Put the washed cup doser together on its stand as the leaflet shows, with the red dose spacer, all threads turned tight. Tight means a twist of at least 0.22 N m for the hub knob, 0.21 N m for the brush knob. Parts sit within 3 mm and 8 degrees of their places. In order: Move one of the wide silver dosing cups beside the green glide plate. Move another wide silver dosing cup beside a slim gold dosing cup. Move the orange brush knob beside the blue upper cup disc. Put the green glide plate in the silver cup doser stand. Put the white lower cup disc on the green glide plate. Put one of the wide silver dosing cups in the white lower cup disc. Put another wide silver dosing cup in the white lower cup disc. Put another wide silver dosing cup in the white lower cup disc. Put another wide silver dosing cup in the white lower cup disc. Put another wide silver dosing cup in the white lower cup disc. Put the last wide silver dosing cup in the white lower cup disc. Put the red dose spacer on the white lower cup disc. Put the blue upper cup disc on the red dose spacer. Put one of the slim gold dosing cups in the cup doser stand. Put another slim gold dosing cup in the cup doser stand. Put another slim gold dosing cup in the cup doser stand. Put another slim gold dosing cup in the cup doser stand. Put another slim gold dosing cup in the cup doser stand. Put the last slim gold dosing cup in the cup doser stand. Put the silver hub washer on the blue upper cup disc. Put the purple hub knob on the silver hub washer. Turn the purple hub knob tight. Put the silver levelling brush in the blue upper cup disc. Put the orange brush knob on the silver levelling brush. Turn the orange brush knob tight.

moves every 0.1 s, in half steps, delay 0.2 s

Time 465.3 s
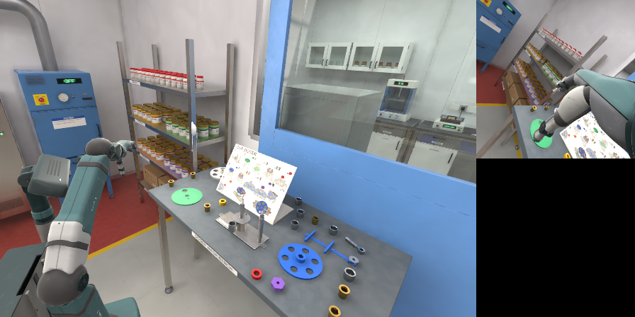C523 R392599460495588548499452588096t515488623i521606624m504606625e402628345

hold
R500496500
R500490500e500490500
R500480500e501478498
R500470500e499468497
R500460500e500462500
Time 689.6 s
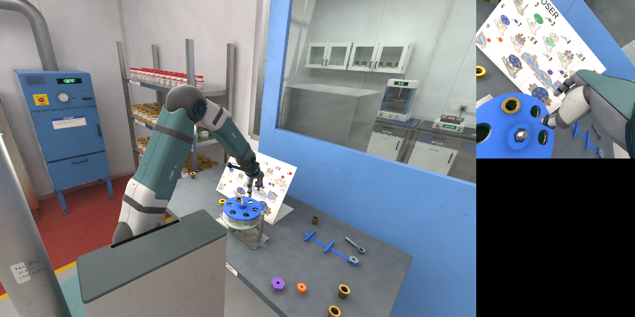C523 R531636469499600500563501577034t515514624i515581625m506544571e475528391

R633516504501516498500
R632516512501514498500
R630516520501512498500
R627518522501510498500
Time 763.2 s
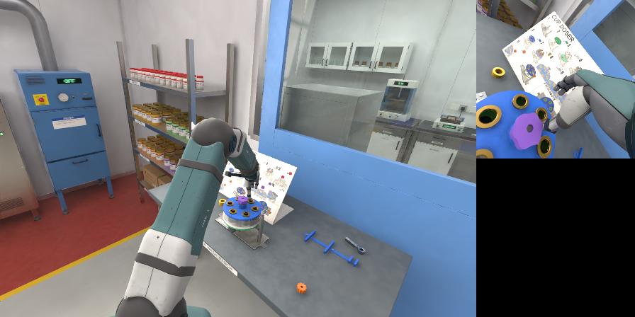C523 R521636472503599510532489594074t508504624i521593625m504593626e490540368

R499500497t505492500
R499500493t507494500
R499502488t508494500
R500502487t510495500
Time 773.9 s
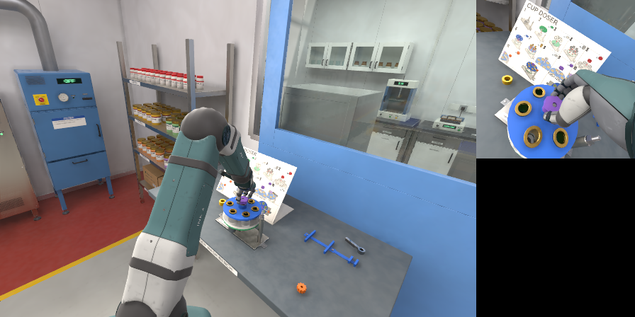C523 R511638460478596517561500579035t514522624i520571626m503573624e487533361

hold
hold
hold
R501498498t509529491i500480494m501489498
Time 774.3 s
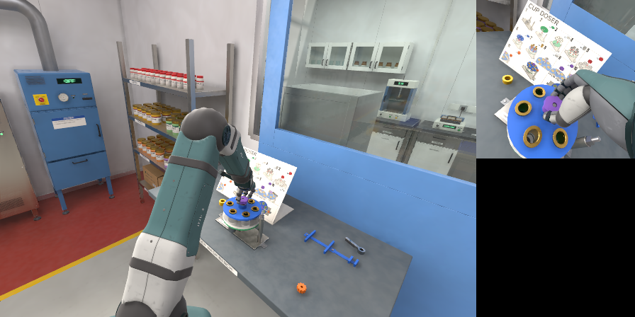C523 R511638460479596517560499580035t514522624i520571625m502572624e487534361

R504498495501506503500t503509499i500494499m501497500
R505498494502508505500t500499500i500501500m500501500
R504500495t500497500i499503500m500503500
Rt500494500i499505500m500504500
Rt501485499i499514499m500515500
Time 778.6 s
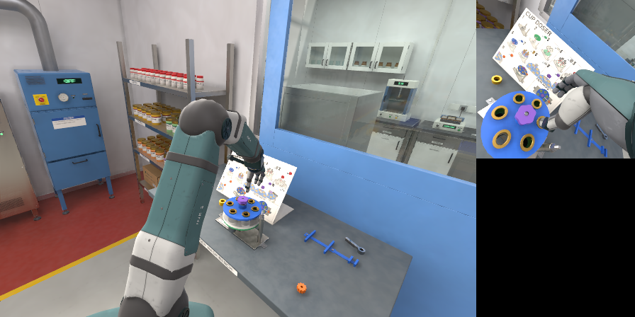C523 R528621460487599509558500581062t515508624i521585625m504585625e491529359

R503500499 B527498429
B526498431
R501500498 B523499439
B520499449
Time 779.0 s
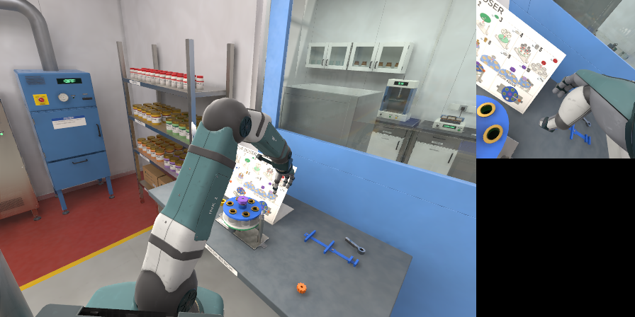C523 R560621456489599511574500568062t515508624i521585625m504585625e502529365

B515499460
R500500500 B509500475
R498500499
R496498498
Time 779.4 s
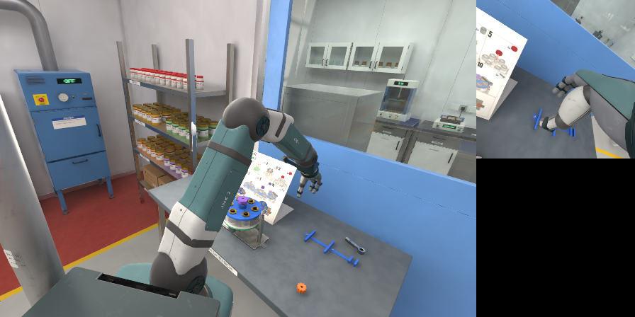C523 R579621451491599512582500557062t515508624i521585625m504585625e509529368

hold
hold
R522514495498502499500t500503500i500497500m500498500 B500500500
R544528486496502498500t500506500i500495500m500495500
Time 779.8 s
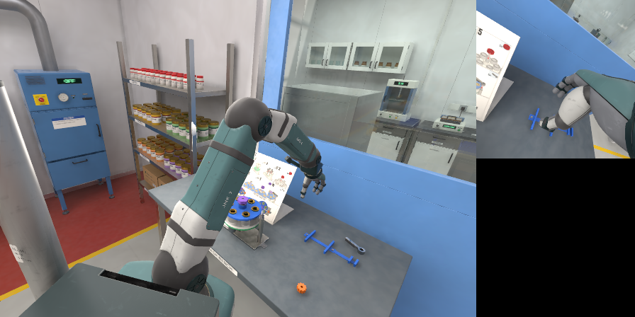C523 R580621450491599513583500556062t515508624i521585625m504585625e509529368

R572546479495504496500i500495500
R593558476495504496500t500505500i500495500m500495500
R607566471494504495500i500498500m500499500
R611568466494504495500t501514498i500491499m500496499
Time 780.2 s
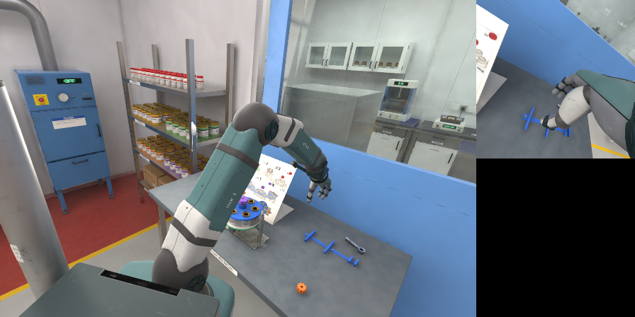C523 R591628447493599510584500555052t515513624i521580625m504581625e517535372

R614570465494504495500t500504500i500497500m500498500
R614570465494504493500t501513498i500491499m500494499
R611574466494502493500t499494501i500504501m500500501
R604578467494502495500
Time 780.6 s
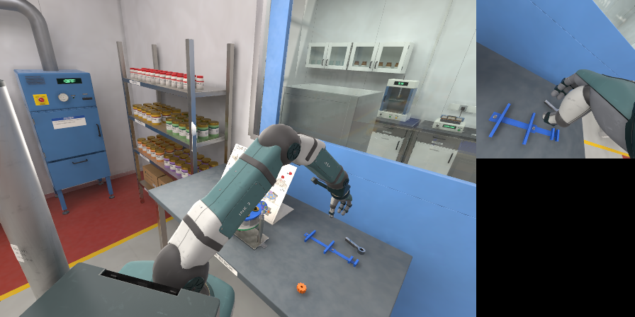C523 R611641442496600505585501552038t516522623i521574625m504577625e529545374

R589588471495502496500
R570594478497502496500
R546580487499502497500
R527556491
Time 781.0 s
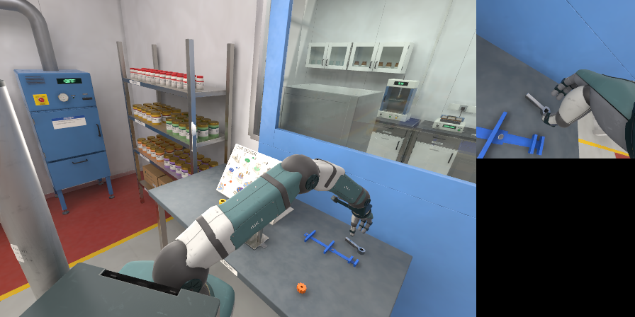C523 R634660435499600500586501551045t515517624i521577626m504577625e546570376

R512528494
R504510497501500498500
hold
hold
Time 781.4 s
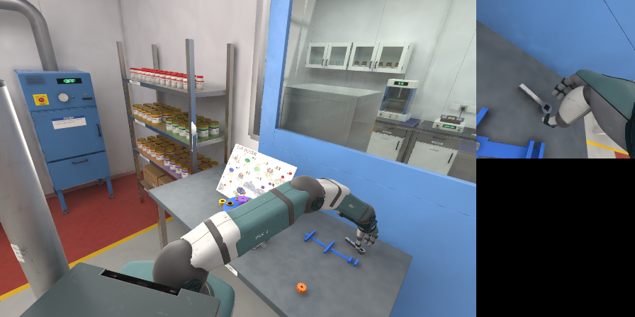C523 R639671433500600500587500550046t515517624i521577626m504577626e548578376

R500510500t501506500i500494500m500495500
R500524500
R502528501i500494500m500495500
R502524501t500504500i500493500m500495500
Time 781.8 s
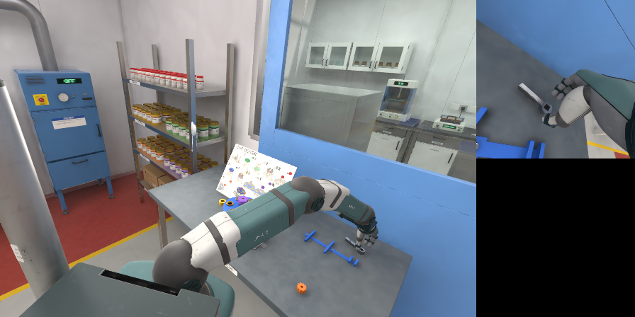C523 R639671433500600500587500550044t515517624i521576626m504576626e548578376

R500514500t500504500i500493500m500495500
Ri500493500m500495500
R500500500t500504500i500493500m500495500
Rt500504500i500493500m500495500
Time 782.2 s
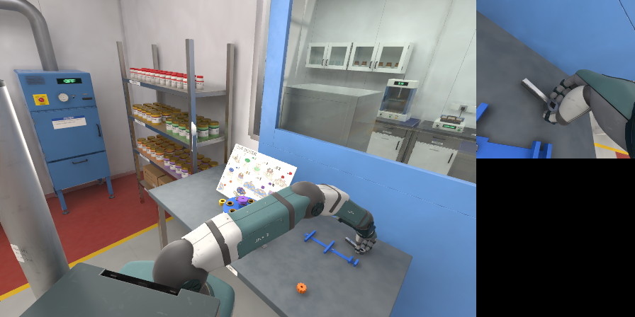C523 R640676433500600500587500550028t515524624i521566626m504569626e549582377

Rt500499500i500499499m500494500
Rm500494500
Rt500502500i500497499m500499500
Rt501513498i499490498m500498499
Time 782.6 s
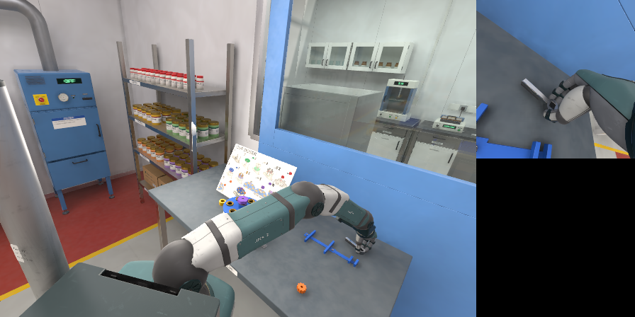C523 R640676433500600500587500550023t515525625i521563627m504563626e549582377

R500498500t501521494i499485496m500496497
R500490500t501522494i499485495m500495497
R500474500i499484495m500494497
R496456498
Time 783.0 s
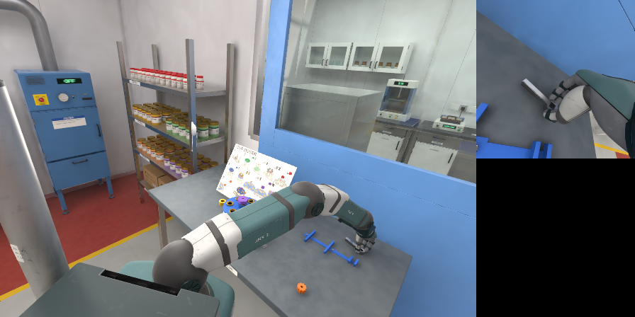C523 R640676433500600500587500550021t515526625i521561626m504562626e549582377

R485438490
R467430480
R448438469t503523493i499483494m500493498
R438456464t504526492i499481493
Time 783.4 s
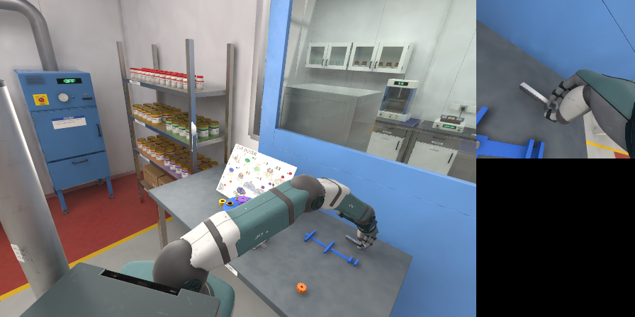C523 R638666432500600500587500550020t514526625i521561626m504562625e546569375

R445472467t504528490i499480492m501492497
R460480477
R481490489
hold
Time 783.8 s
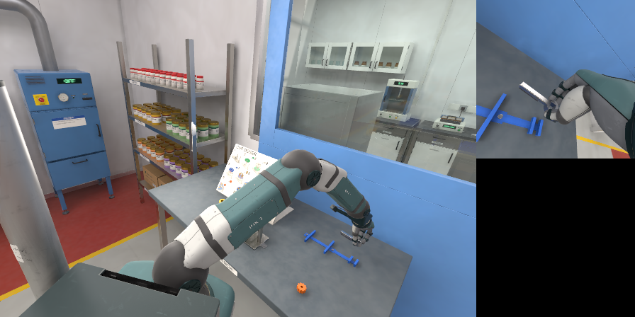C523 R627658426501600500587499550020t514526625i521561626m504561625e540556372

R500500500
hold
hold
hold
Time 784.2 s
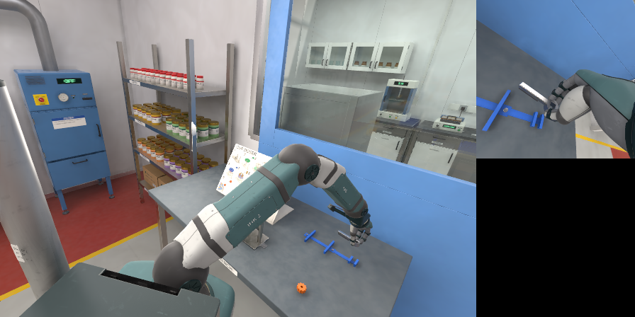C523 R625657424500600500587500550019t514527624i522561626m505562625e539554371

R499500502
Rt505527490i498479491
R497498501
hold
R499498502
hold
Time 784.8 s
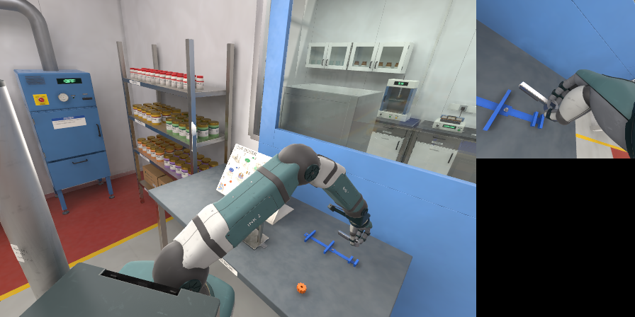C523 R625657424500600500587500550019t515526624i521561626m505562625e539554371

B499500504
B497500517
B494500535
R496498503 B491500551
B488499561
